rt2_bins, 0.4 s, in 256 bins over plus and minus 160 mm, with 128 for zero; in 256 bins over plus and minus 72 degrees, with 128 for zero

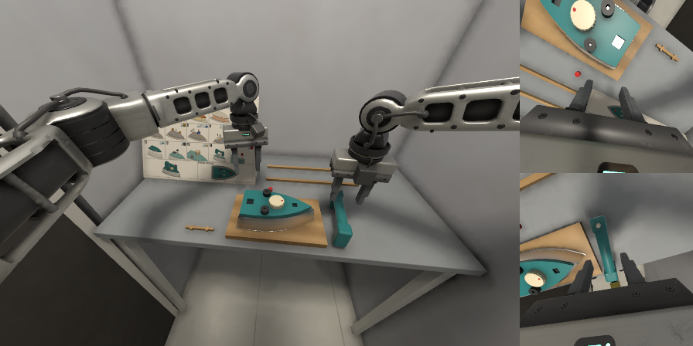R 445 -179 108, 0 -1 -100, -11 -99 1, 50. L 526 79 121, -11 -3 -99, -28 96 0, 49. Base. Camera 126 8 417, 79 7 -61, 9 -100 0

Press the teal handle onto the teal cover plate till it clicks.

0 128 128 128 128 128 128 140 159 161 127 131 120 142 142 128 128 128
